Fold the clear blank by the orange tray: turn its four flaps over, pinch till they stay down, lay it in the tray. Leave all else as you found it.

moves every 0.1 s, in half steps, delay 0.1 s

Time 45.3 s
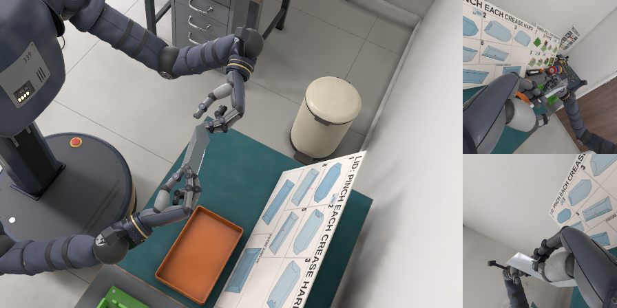C562 R494711351527470591596496471000t515542623i524551625m507553624r490543556l478542551e386762319 L504707382418526450446489583014t515469624i524439625m506440624r490460566l479460559e480749458

L507502480502514504500
L503502482i500499501
L497502484500498498500m500496502
L491504488496484496500i500499500
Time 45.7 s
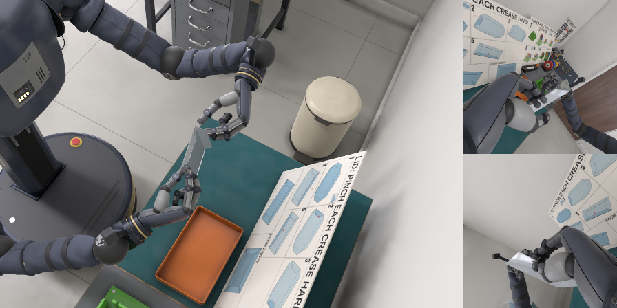C562 R494711351526470591596496471000t515542623i524551625m507553624r490543556l478542551e386762318 L505708379413525457453487587015t515469624i524438626m506439625r490460566l479460559e482744454

L488504493496472494500
L488504497496466492500
L486502497494464490500
L486502497494464492500i500498501
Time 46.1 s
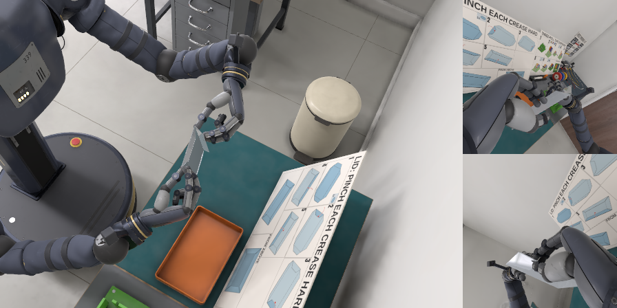C562 R494711351526470592596496471000t515542623i524551625m507552624r490543556l478542551e386762319 L503709377426528439435493575015t515469624i524439625m506437626r490460566l479460559e478751457

L486504499494466492500i500498501m501498500
L490504498494466492500m501499500e464538506
L492502498494466492500
L492500496494468492500m500501500
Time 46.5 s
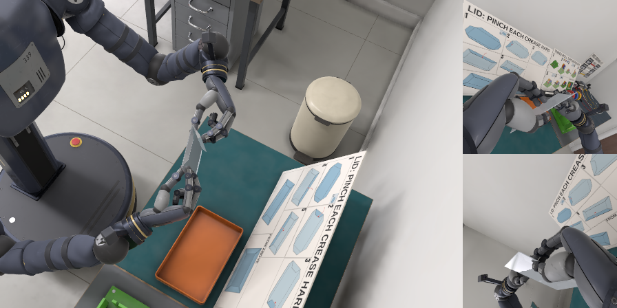C562 R494711351526470592596496471000t515542623i524552625m507553624r490543556l478542551e386763319 L502709375450528418415502552017t515469624i524437626m507436626r490460566l479460559e469762460

L492502494494468492500t500495500i500505500m499505500
L494502496496468492500i500506500m499506500e472522509
L494502496496470492500t500495500i500506500m500506500e481516519
L496502498496482496500t501492498i499505498m500504498r500500499
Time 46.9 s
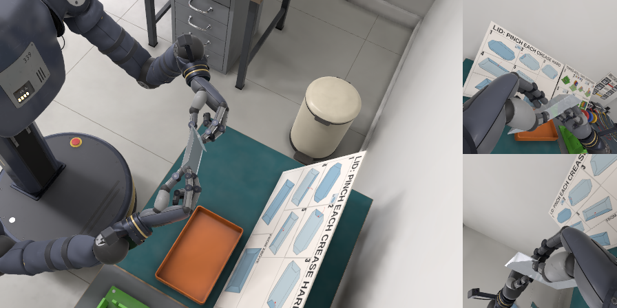C562 R494711351526470592596496471000t515542623i524552625m507553624r490543556l478542551e386762319 L501709374473527407405509530010t515466625i524441626m506441626r490460566l479460559e463766462

L498500498t501490497m500504497r500499498l500500499
Lt501487496i499506498m499507497r500500497l500500498
Lt501487496i499507498m499509496r500500497l500500498
Li499508498r500499498l500500498
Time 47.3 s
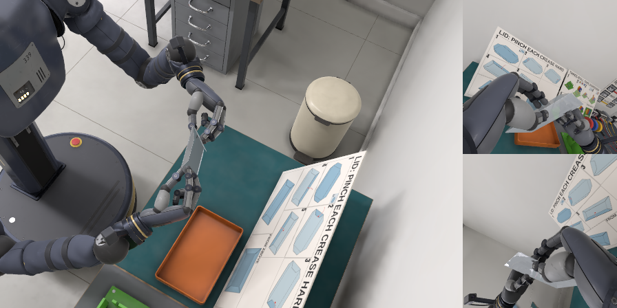C562 R494711351526470592596496471000t515542623i524551625m507553624r490543556l478542551e386762319 L501709374475526407404510528006t514463624i524443626m506441626r490460563l479460557e462767462

Lt502487496m500510495r500499498
Li499508497
Lt502488496m500505498l500500499
Lt501488496i499507498m499505498
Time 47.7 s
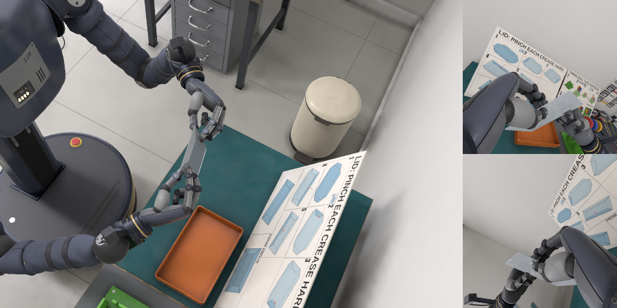C562 R494711351526469592596496471000t515542623i524551625m507553624r490543556l478542551e386762319 L501709374475526407404510528000t515459623i524446625m506446624r490459562l478460556e462767462

Rt505529486i496485493m498487494 Lt501487495i498507498m499506498r499500499
Rt502510496i499495498m499496498 Lt502486494i498509497m499507497
Rt500499500i500501500m501501500 Lt502484493i498510496m500508496l501499499
Rt500498500i500502500m502502500
Rt500498500i500503500m501503500 Lt502482493i497510496m500509496r500499499
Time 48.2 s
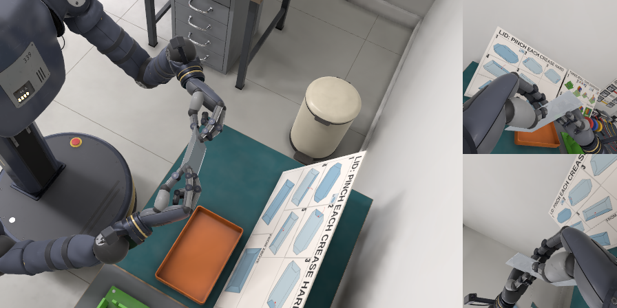C562 R494711351526470592596496471000t514539624i524553625m506554625r490543556l478542551e386762319 L501709374475526407404510528000t515458623i524447625m506446624r490459561l479460555e462767462

Rt500497500i500504500m500504500
Rt501493500i500508500m500506500r500498504l501498502 Lt502480491i497512495m499510495r500499499l500500499
Rl501497503 Lt502479490i498513494m498511494r500500499
Rr500498507l500498506 Lt503478490
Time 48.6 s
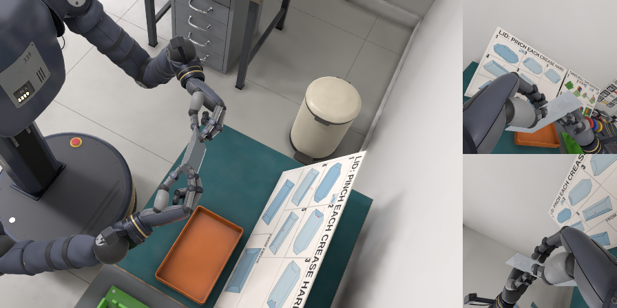C562 R494711351526470592596496471008t514536624i524558625m507559625r490542557l478541552e386762319 L501709374475526407404510528000t515458623i523447625m507446625r490458560l479459554e462767462

Lt503477489i496513494m498512494r500500499
Rr500500504l500500503 Lt503476488i496513494m499513493
Rr500500502l501500502 Lt504475488i496514494l500500499
R498500498m499501500r500500502 Lt504474487i497515493m501513493r500499499
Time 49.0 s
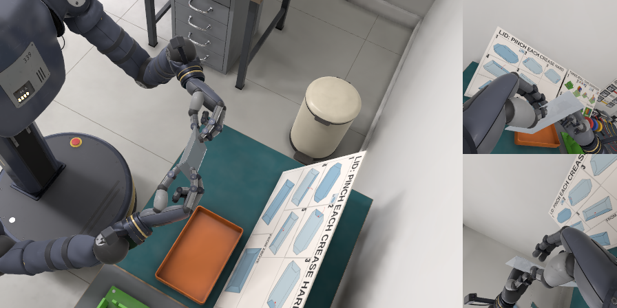C562 R494711351526470592596496471015t515532624i524562625m507561625r490540563l478539557e386762319 L501709374475526407404510528000t514458623i523447625m504446625r490458559l478459554e462767462

R495500486r500500502l500500502 Lt504473487m501514493
R491500470498498500500l500500501 L500500500500498498500t504472486i497517492
R484484453498496500500 L498502492504498496500t504471485m497514492r500500499l501499499
R479462439498494498500 L495504482510498492500t504470484m498515491
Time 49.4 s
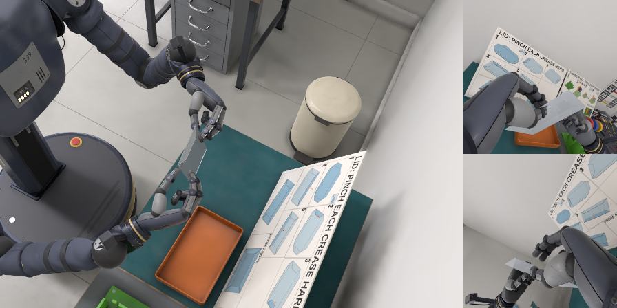C562 R493711347525470592596496472016t515531624i524562625m506562625r490541566l479539559e385761316 L501710374477527407404510527000t515458623i526449625m507446625r490458558l478459553e462767462

R479442441498494500500 L495508472517494485500t505469483i493514493m499517490
R480430449498494500500e502454454 L494512462521492479500t506467482i492514493m501517489
R480422455498494500500 L492512456523492477500
R482420459498496500500 L492512454525492477500t506466480i491515492m498518488r500499499
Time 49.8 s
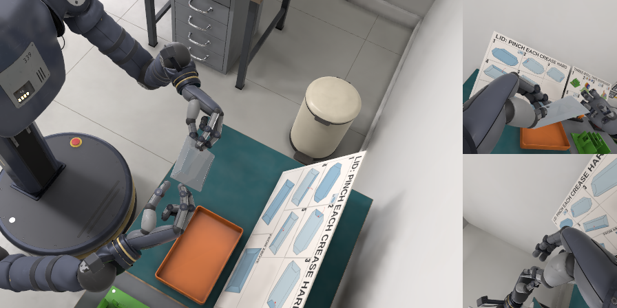C562 R488697334521472594597496477016t515531624i524562625m506562625r490541566l479539559e386752307 L500712367485542410405519525000t514458623i528450624m507446625r490458558l479459552e465764457

R482422461498496500500 L492512456527492477500e533468485
R484428463498496500500 L492514456527492477500t507464479i491517491m498520488l500500499e540462492
R487442471500496500500 L494514456525492475500e531466483
R491462482 L494516454525492475500e529464477
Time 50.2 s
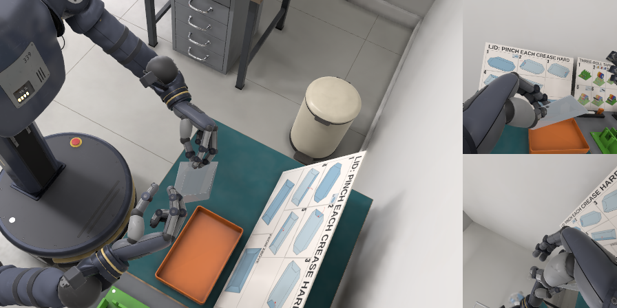C562 R484680326518473595598495480016t515531624i524562625m506562625r490541566l479539559e388742301 L499716357499560420408531524000t514457623i526449625m506446625r490457557l479458551e472756453

R496482490 L492516452525492477500e531458475
L494518452525492477500e533452475
L496520450525492477500e529452469
L498524448525492477500e514460457
